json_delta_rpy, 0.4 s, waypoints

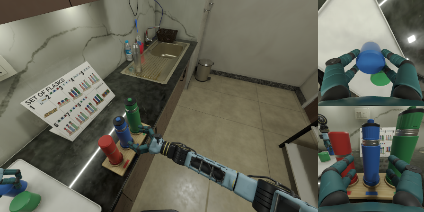R 441 98 996, 41 91 0, 91 -41 0, 75, tips 19 -45 131, 19 45 131, -19 45 131, -19 -46 131. L 263 605 937, 0 0 -100, 51 -86 0, 45, tips 19 30 130, 19 -31 131, -19 -31 131, -19 30 131. Base. Camera 131 0 1544, 68 -2 -74, -3 -100 0

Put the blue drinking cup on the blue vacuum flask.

{"right": {"position": {"x": 15.6, "y": 34.3, "z": -0.2}, "thumb": {"thumb_x": 0.0, "thumb_y": -0.3, "thumb_z": 0.0}, "index": {"index_x": 0.0, "index_y": 1.0, "index_z": -0.2}, "middle": {"middle_x": 0.0, "middle_y": 1.1, "middle_z": -0.1}, "ring": {"ring_x": 0.0, "ring_y": -0.5, "ring_z": 0.0}}, "left": {"position": {"x": 37.7, "y": -32.0, "z": 42.1}, "rotation": {"roll": -0.1, "pitch": 0.1, "yaw": 9.3}, "grip": 0.27, "thumb": {"thumb_x": -0.6, "thumb_y": -15.2, "thumb_z": -3.6}, "index": {"index_x": 0.0, "index_y": 22.9, "index_z": -6.6}, "middle": {"middle_x": 0.0, "middle_y": 23.6, "middle_z": -6.6}, "ring": {"ring_x": 0.0, "ring_y": -22.8, "ring_z": -6.6}}, "base": {"forward": 0.0, "left": -0.1, "turn_left": 0.0}}
